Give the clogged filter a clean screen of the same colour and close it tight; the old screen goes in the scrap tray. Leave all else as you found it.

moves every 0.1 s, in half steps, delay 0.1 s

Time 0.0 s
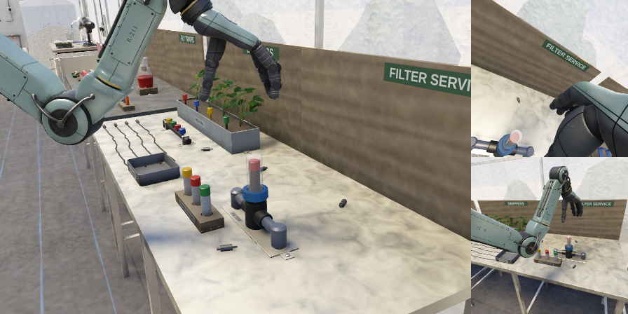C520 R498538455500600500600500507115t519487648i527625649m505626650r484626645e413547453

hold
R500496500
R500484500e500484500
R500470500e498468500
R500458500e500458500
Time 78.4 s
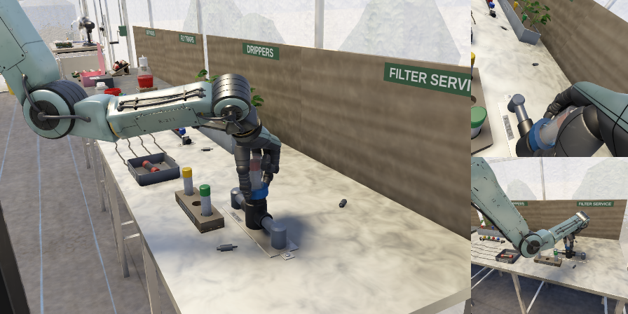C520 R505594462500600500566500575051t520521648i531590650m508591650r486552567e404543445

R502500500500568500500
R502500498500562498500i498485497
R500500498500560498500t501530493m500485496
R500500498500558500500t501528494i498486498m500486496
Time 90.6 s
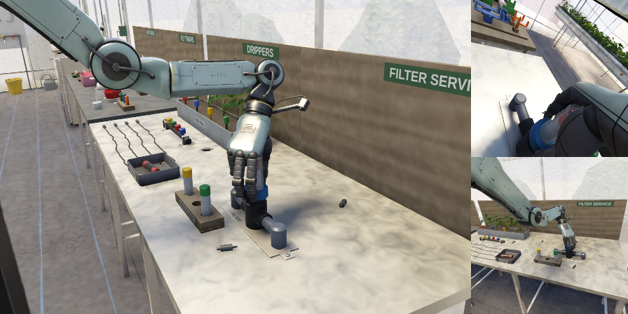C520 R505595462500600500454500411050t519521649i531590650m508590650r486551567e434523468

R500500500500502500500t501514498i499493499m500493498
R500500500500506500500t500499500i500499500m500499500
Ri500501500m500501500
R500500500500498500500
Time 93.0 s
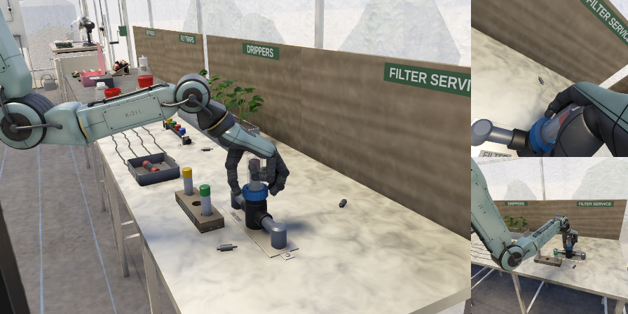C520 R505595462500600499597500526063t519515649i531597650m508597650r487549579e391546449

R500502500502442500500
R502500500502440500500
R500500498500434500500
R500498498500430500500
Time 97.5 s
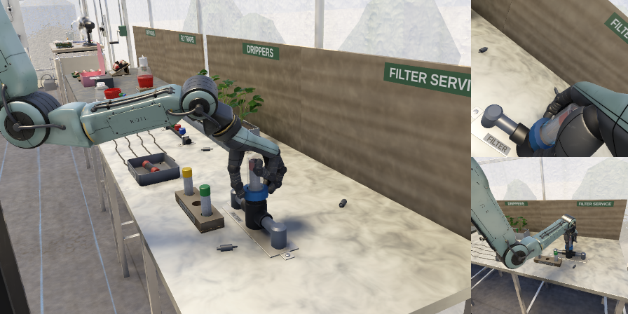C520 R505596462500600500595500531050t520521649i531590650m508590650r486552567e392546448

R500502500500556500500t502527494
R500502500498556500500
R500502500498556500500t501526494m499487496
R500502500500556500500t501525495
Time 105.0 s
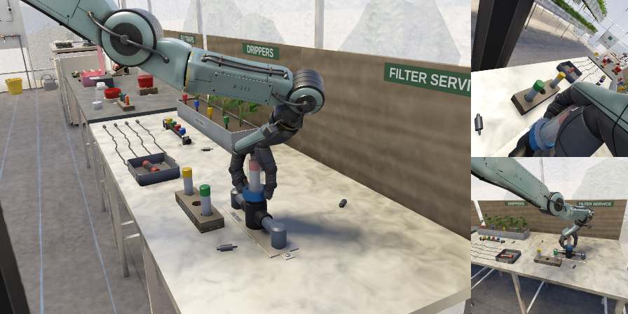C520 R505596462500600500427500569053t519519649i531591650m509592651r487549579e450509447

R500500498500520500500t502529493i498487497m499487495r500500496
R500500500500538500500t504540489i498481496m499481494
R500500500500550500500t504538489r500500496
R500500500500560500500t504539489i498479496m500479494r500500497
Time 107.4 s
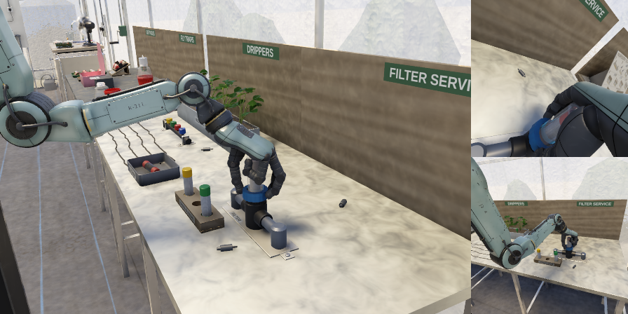C520 R505596462499600500591500458049t520521649i531590650m508590650r487552567e392546453

R500498498500544498500
R500500498500540498500
R500500498498540500500
R500500498498542502500
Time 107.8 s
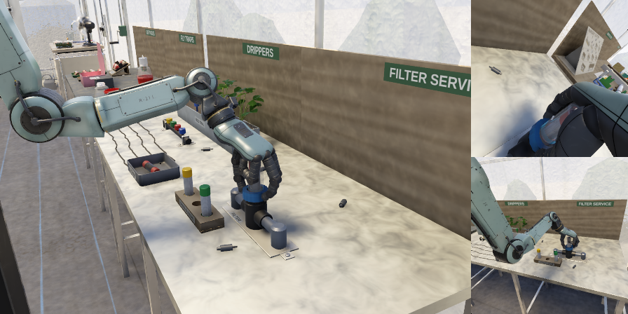C520 R505596463500600500573500432049t516522649i532589650m509591650r487552567e397545457

R498500496500542500500
R498500496500542500500t510538489i497482496
R496500496500542502500t512537490i497483496m498480493
R496500496500542502500t511536491m499481494
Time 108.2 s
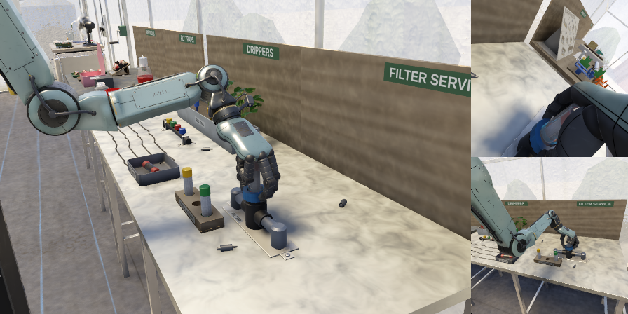C520 R505596463500600500552500415049t514521648i532588650m509591650r487552567e404542460

R496500496498544502500
R496500496498544500500t512535491i496484496
R496500496500544500500t515534491m498482494
R496500496500544502500
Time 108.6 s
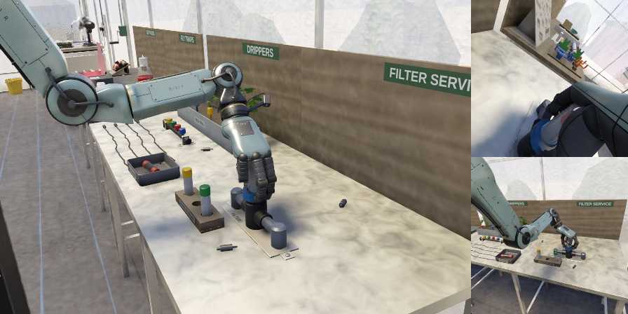C520 R506596463501600499521499402049t511522648i533588650m509591650r487552567e413538464

R494502497500546502500t519534492i496485497
R498500500500546502500t520537491i496484497
R502502502502544502500t520537490i496482496
R506502501502544500500
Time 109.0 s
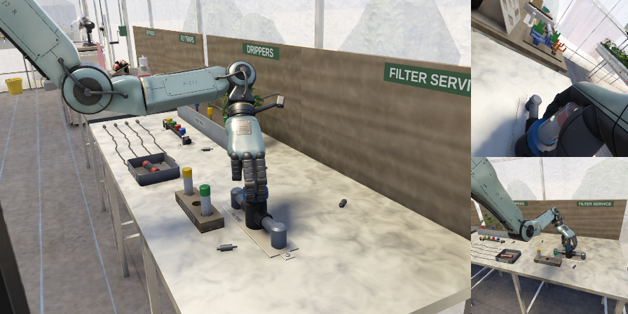C520 R503596462500600499490499401046t511522648i531589650m508586649r487552567e422532466

R510500499502546500500t522535491m500489497
R510502499502546500500
R508502499500544500500
R504502498500530500500
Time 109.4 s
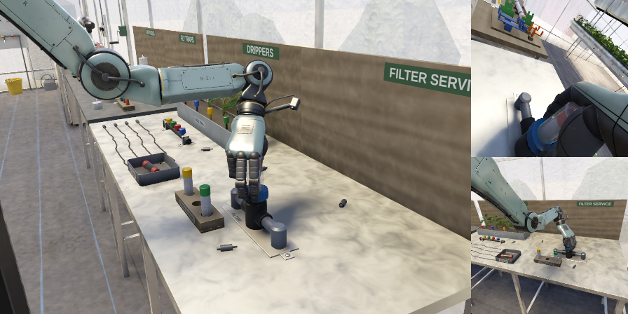C520 R504596463500600499461499408048t511522648i532589650m508588649r487552567e431525468

R504502498502516500500t524535491m499486496
R508502497
hold
R504502498500500500500t523534491m500490497
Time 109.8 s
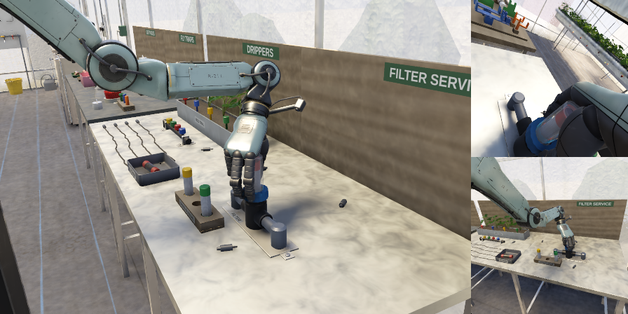C520 R503596463500600499456499410046t513522648i531590650m507586649r487552567e433524468

hold
hold
Rm500493498
Rt516533492i497482496
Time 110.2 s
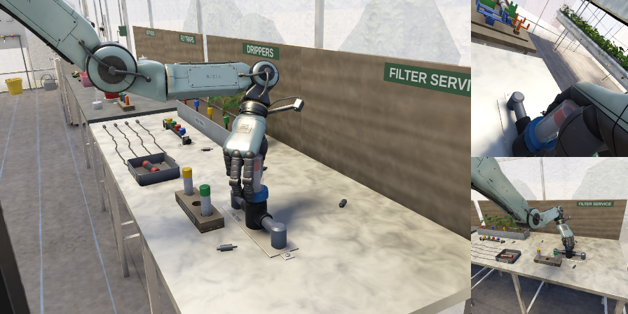C520 R503596463500600498457498410046t516522648i531590650m507584649r487552567e432525468

R512502495502502500500t510516498i498491499m500497499
R515502493t501500500i501500500m501500500
R515504493502502498500t501499500i501500500m500501500
Ri500501500
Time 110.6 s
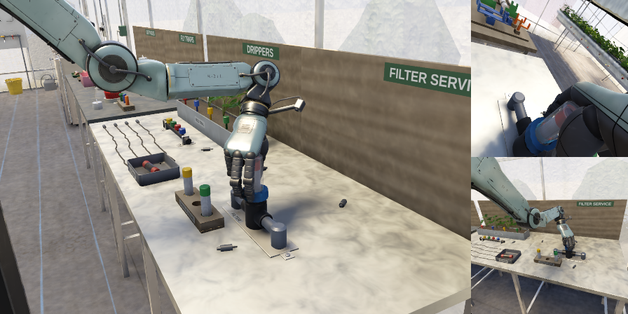C520 R504596462500600499457499410051t512519648i531590650m507586649r487552567e432524468

R510490497502492500500t503501500i500501500
R506470500502478502500t502501500i500502500m500499500
R502452504502466500500t502498500i500505500m500504499r500499501
R498442504502456500500t503495500i500508500m501509500r500498506
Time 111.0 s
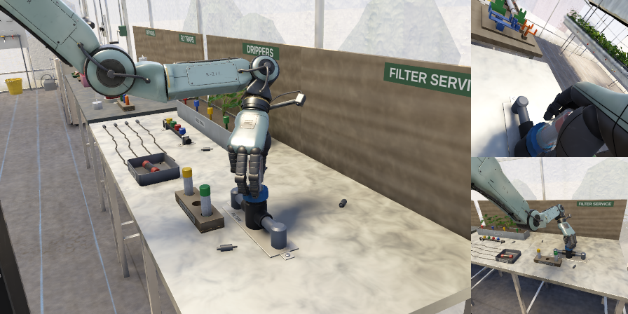C520 R505590462500600499471499404054t515518648i531593650m507588649r487552567e428528467

R496438502500448500500t503493500i500510500m501512501r500496508
R498436500500442500500t503494500i500508500m501510501r500497508
R500436500500440500500t502497500i500503500r500499506
R496438500502440498500r500500504
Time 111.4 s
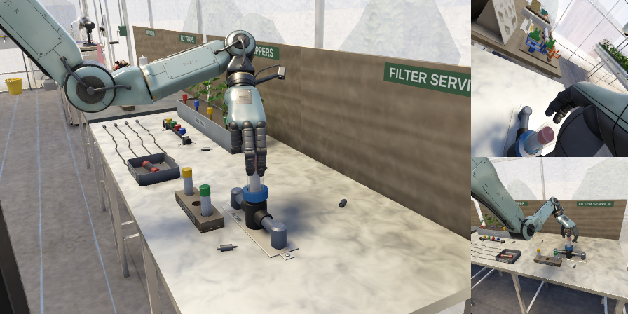C520 R505575462500600500512500401073t519510648i531603650m508601650r487548577e417535465

R490442497503444494500i500499500
R478454496509456483500i500499500r500500501
R467466495514464477500
R461472493516466475500r500500501
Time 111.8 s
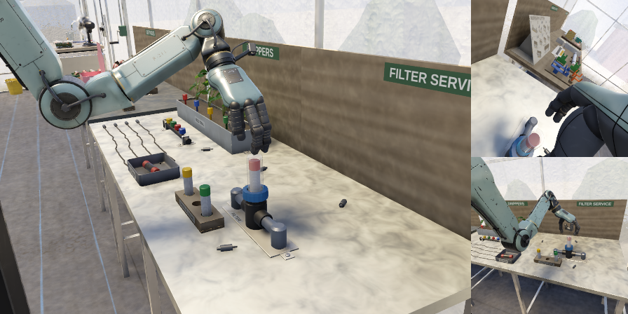C520 R501565462511599507545502411073t519510648i531602650m508602650r487548579e402543459

R457470492520466470500
R453470490521466468500
R459474491518472472500
R472480496512480479500
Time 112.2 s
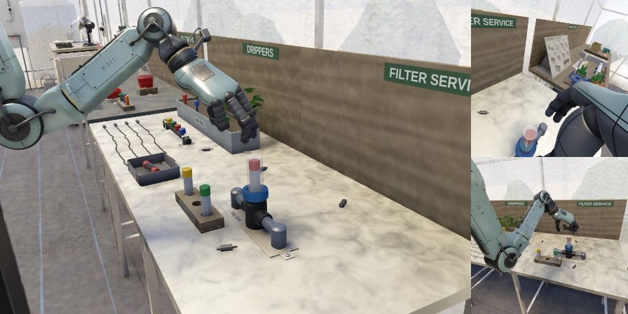C520 R492558461528593525566501425073t519510648i531602650m508602650r487548580e380548451

R488490499507488489500
hold
hold
hold
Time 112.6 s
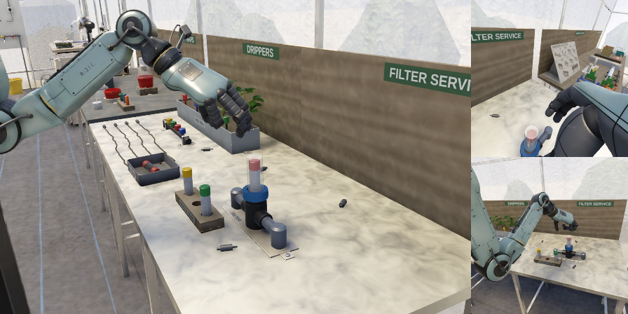C520 R491557461531590530570500428073t519510648i531602650m508602650r487548580e375549450

hold
hold
hold
hold
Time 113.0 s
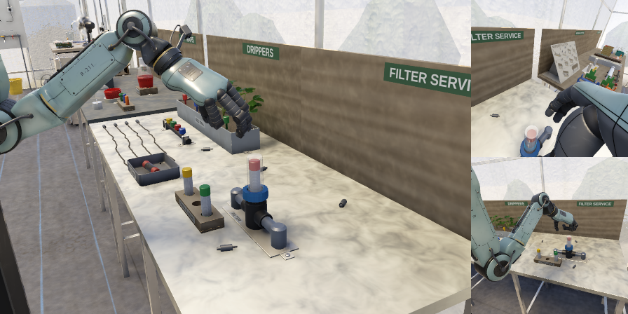C520 R491557461531590530570500428073t519510648i531602650m508602650r487548580e376549450

hold
hold
hold
hold
hold
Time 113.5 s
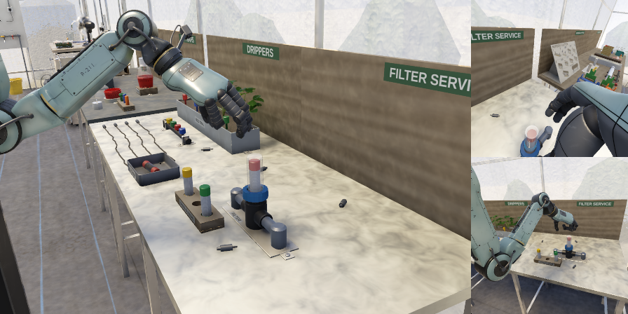C520 R491557461531590530570500428073t519510648i531602650m508602650r487548580e376549450

hold
hold
hold
hold
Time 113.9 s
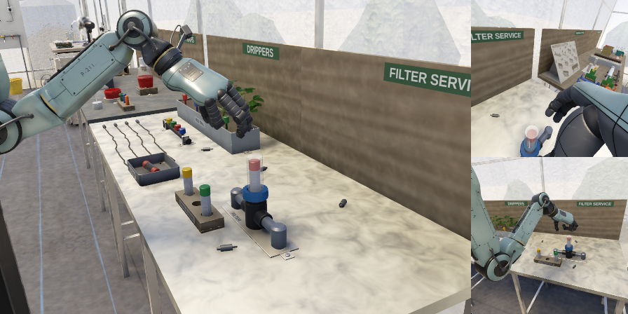C520 R491557461531590530570500428073t519510648i531602650m508602650r487548580e376549450

done
